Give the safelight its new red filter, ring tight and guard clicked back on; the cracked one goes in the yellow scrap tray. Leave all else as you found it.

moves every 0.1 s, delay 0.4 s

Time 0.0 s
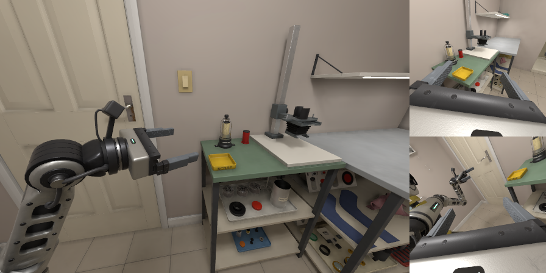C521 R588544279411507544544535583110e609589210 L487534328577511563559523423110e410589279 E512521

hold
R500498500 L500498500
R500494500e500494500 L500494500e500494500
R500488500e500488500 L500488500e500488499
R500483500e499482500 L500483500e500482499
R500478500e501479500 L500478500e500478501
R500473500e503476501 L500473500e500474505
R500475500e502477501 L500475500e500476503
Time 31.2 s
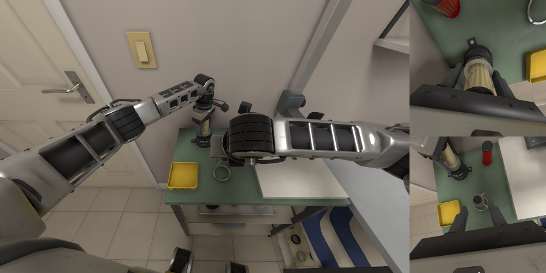C545 R518582314501585553600500499046e589544284 L500606365500600500430500429068e450551313 E511545

L500500500500548500500
L500500500500537500500
L500500500500521500500
hold
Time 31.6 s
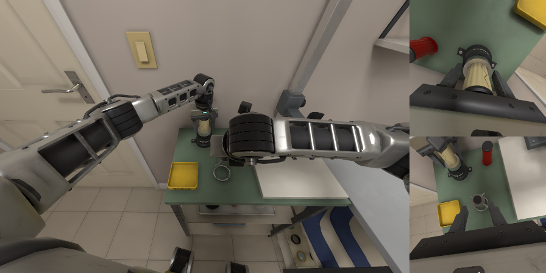C545 R518582314501585553600500499046e589544284 L500606365500600500400500493068e449549313 E511545

hold
L500500500500500500476
hold
L499500501
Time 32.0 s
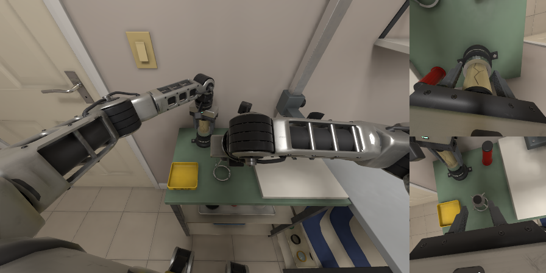C545 R518582314501585553600500499046e589544284 L500606365500600500411500546068e449548314 E511545

hold
L499500501500496501500e502503499
L499500501500476500500e502505499
L499500501500455500500
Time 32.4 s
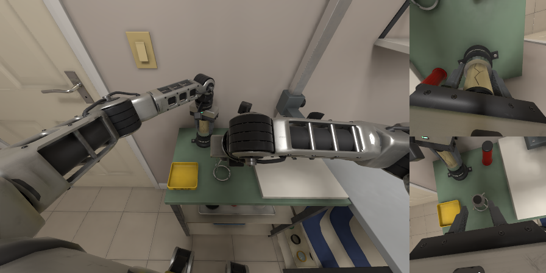C545 R518582314501585553600500499046e589544284 L500606365500600500412500547058e449548314 E511545

L499500501500445500500
L499500501500443500500
L499500501500443500500
L499500501500443500500
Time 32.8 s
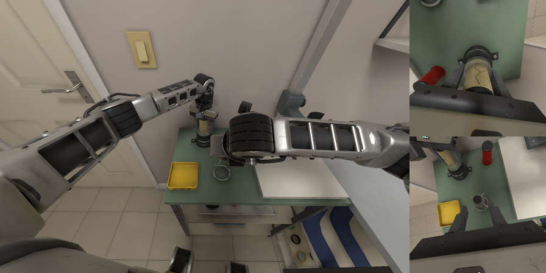C545 R518582314501585553600500499046e589544284 L500606365500600500403500526058e449549313 E511545

L499500501500443500500
L500500501500442500500e503506498
L500500501500442500500
L500500501500443500500
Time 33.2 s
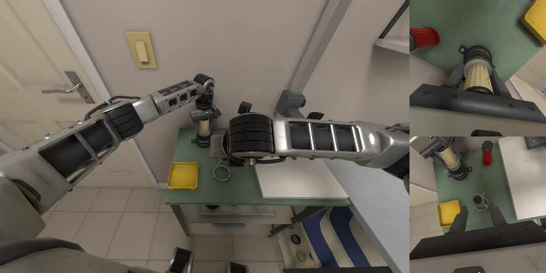C545 R518582314501585553600500499046e589544284 L500606365500600500415500447058e450551313 E511545

L500500501500443500500
L500500501500444500500
L500500501500451500500
L500500501500462500510e504505498
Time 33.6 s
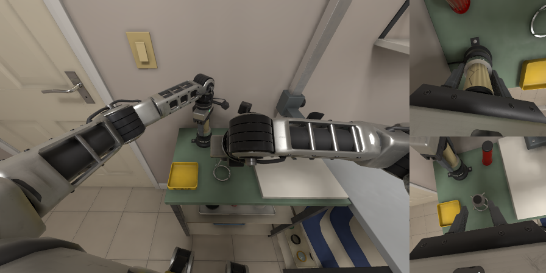C545 R518582314501585553600500499046e589544284 L500606365500600500472500404058e450553312 E511545

L500500502500478500500
L500501500499496500500
L500500500500522500500
L500500500500544500500
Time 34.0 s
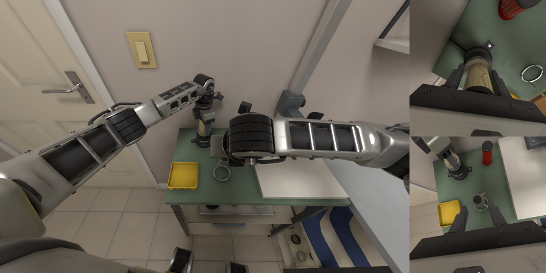C545 R518582314501585553600500499046e589544284 L500606365500600500547500412058e451554312 E511545

L500500500500554500500
L500500500500556500500
L500499500500557500500
L500500500500557500500
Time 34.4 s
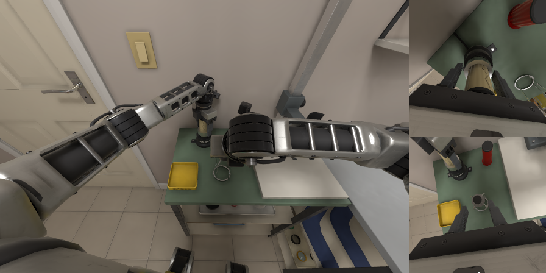C545 R518582314501585553600500499046e589544284 L500606365500600500552500415068e452555312 E511545

L500500500500556500500e499498501
L500500500500556500500
L500500499500557500500
L499500500500556500500
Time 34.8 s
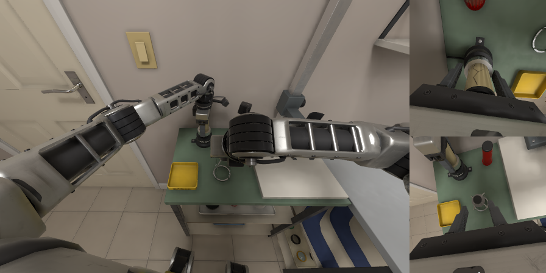C545 R518582314501585553600500499046e589544284 L500606365500600500474500403068e450552313 E511545

L500500500500550500500
L500500501500541500500
L500500500500525500500
hold
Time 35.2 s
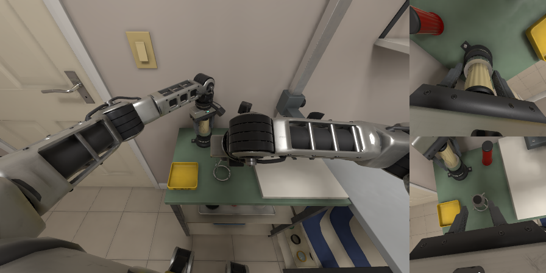C545 R518582314501585553600500499046e589544284 L500606365500600500407500463068e449550313 E511545

hold
L500500500500500500476
hold
L499500500
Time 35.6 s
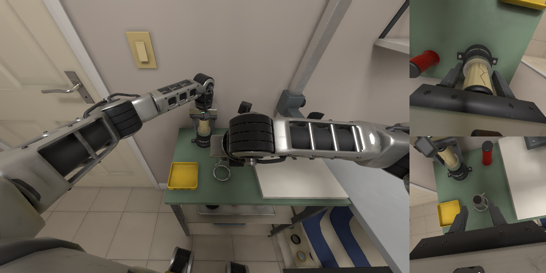C545 R518582314501585553600500499046e589544284 L500606365500600500401500511068e449549314 E511545

hold
hold
hold
L499499500500477501500
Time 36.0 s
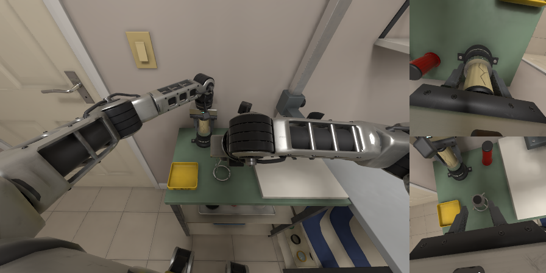C545 R518582314501585553600500499046e589544284 L500606365501600500401500512059e449549314 E511545

L499499500500454501500
L499499500500444500500e502507498
L499499500500443500500
L500498500499443500500
L500498500499444500500
L500498500500444500500
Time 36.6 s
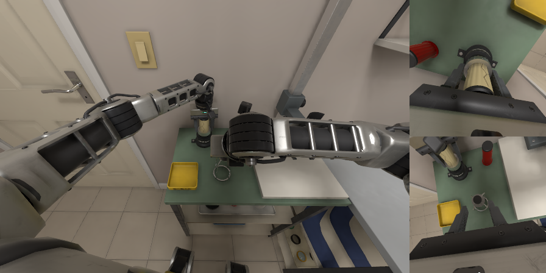C545 R518582314501585553600500499046e589544284 L500606365500600500405500470059e449550313 E511545

L500498501500443500500
L500497501500443500500
L501497501500445500500
L501497501500450500500e506506498
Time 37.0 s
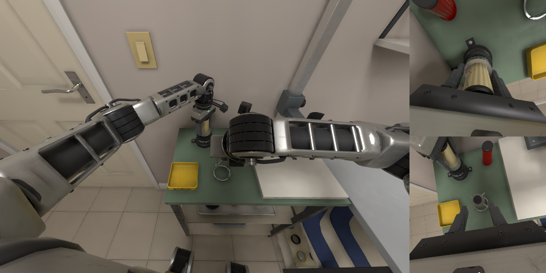C545 R518582314501585553600500499046e589544284 L500606365500600500458500409059e450552312 E511545

L501497502500458500500
L500499502500475500500
L500500500500491500500
hold
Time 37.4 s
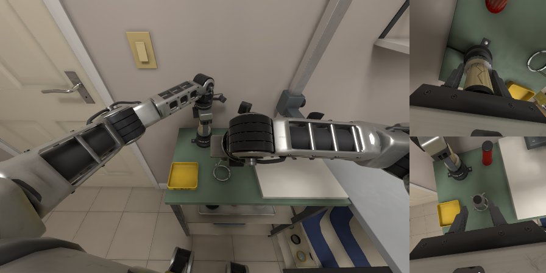C545 R518582314501585553600500499046e589544284 L500606365500600500528500404059e450553312 E511545

hold
L500494501
L500486501
L500476500
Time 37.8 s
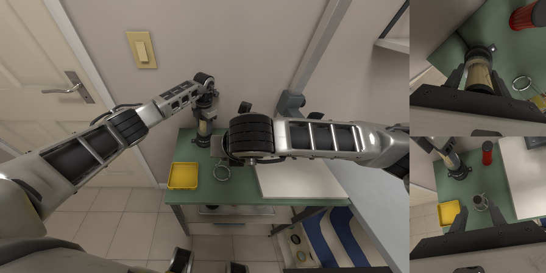C545 R518582314501585553600500499046e589544284 L500605365500600500563500423059e452555311 E511545

L500469500
L500461500
L499455499
L491455495502500499500
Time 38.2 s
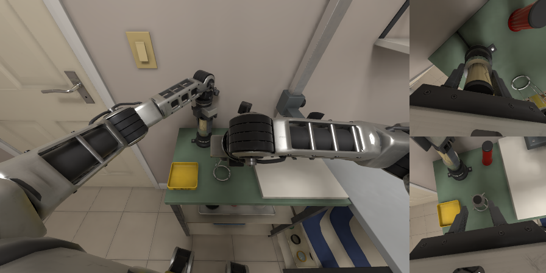C545 R518582314501585553600500499046e589544284 L500601365500600500563500423059e451552312 E511545

R499499501500500500520 L481461491504500499500e467482504
R497495506 L467476486507499498500e444486499
R495491513500499500500 L458490481510500498500e431491491
R491493522500496500500 L453499478511500497500e429500482
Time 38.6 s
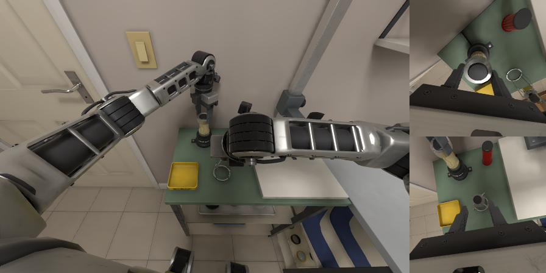C545 R518582314501585553600500499046e589544284 L500586365500600500563500423059e451547314 E511545

R488496531500493500500 L452499477511500497500
R486498539500491500500 L452499478511500497500
R483499545501490500500 L453498478512500498500
R482500548501489500500 L455498479512500498500
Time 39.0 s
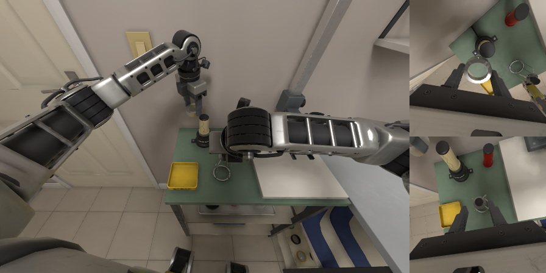C545 R517580318500585553600500500047e588542285 L485575358503599514563509423059e422541311 E511545

R482500549501489500500 L457498480511500497500
R483502546501489501500 L463498483509500497500
R485504541501490501500 L469498486507500498500
R488507533 L478499490505500499500
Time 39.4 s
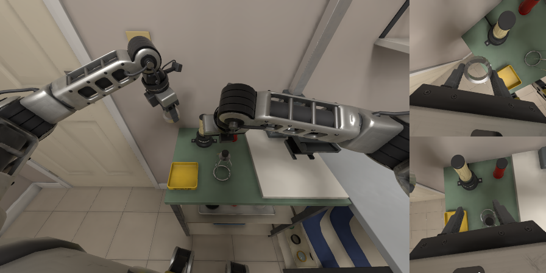C545 R511579333494585552599500511066e584540287 L467574350506595529564519425059e403542301 E511545

R491510526501498500500 L484499493504500500500
R494510517501499500500 L491500496
R497509510
R499505504
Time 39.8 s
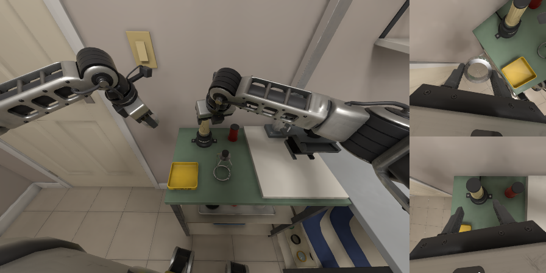C545 R504580352486585551596500526066e575540290 L451573343510590542565527429059e385539283 E511545

R499502501
hold
hold
hold
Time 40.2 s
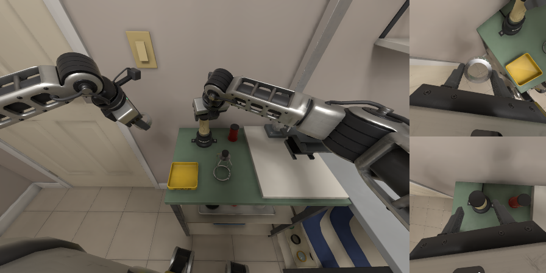C545 R501584360485585551596500528066e569541291 L447573341510588546565529430059e381537278 E511545

R499506504
R498512508
R497518511
R496520513
R496520512
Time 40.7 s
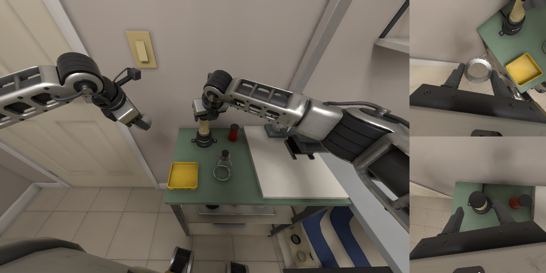C545 R501584361485584551596500528066e568541292 L447573341510588546565529430059e381537278 E511545

R497518510
R498513508
R498509506
hold
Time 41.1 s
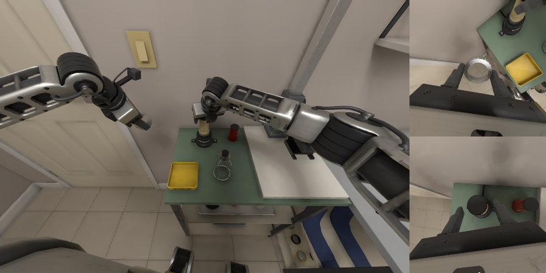C545 R500591365485585551596500528066e565544292 L447573341510588546565529430059e381537278 E511545

hold
hold
R500500500500500500461
hold
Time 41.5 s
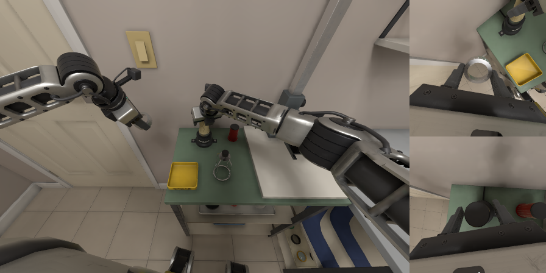C545 R499597368485585551596500528066e560546291 L447573341510588546565529430059e381537278 E511545

hold
hold
hold
hold
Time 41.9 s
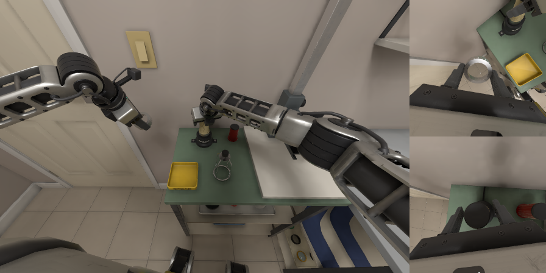C545 R499597369485585551596500528043e560547291 L447573341510588546565529430059e381537278 E511545

R500493500
R500484500
R500474500
R500467499
R497461491500499500500
R492460480500498500500
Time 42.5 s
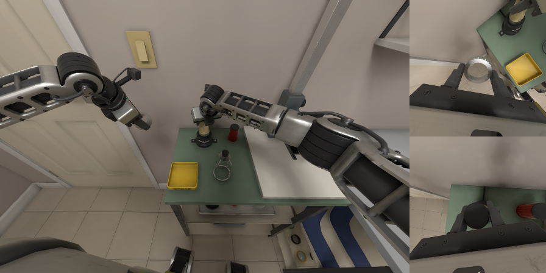C545 R499596368485585551596500528041e560546292 L447573341510588546565529430059e381537278 E511545

R486472466500496500500
R481487454499493500500
R479497448499492500500
R479501447499491500500
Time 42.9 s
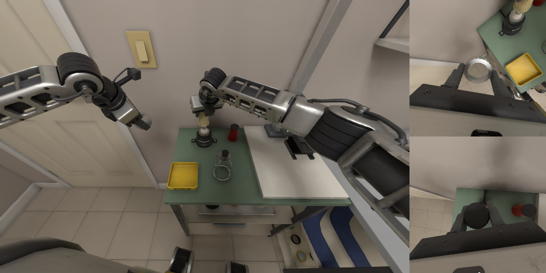C545 R498581366484584551596500529041e563538293 L447573341510588546565529430059e381537278 E511545

R479506447500491500500e504502499
R479512448500492500500
R481523452499493500500
R483533459499494500500
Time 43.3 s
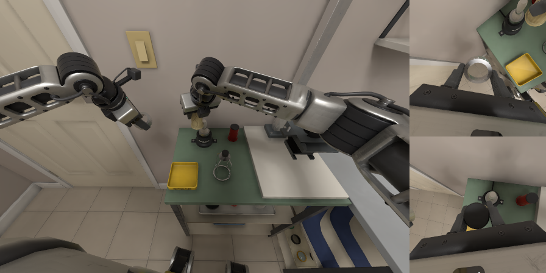C545 R490575347479584550592500539041e568538292 L447573341510588546565529430059e381537278 E511545

R487540470
R491543480
R496539489
R499532495500499500500
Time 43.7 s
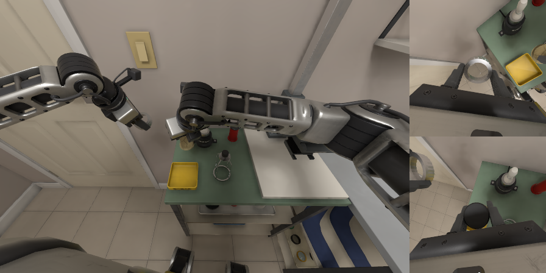C545 R482580328474584547588500548041e568540292 L447573341510588546565529430059e381537278 E511545

R500522498
R500515499
R500507500
hold
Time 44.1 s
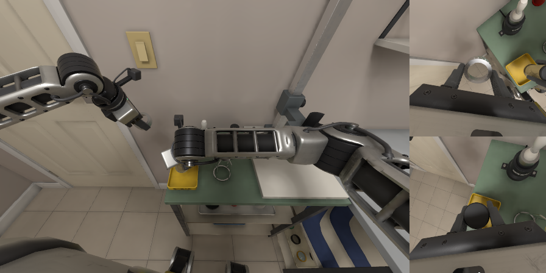C545 R478599318473584546586500550041e565552289 L447573341510588546565529430059e381537278 E511545

R500500500
hold
hold
R500508501
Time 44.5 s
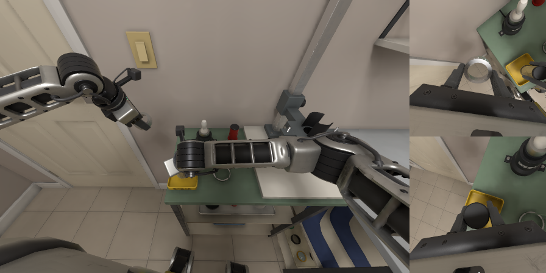C545 R478604318473584546586500551041e565554289 L447573341510588546565529430059e381537278 E511545

R500516501
R500519501
R500518501
R499515501
R500510501500500500525
R500505500
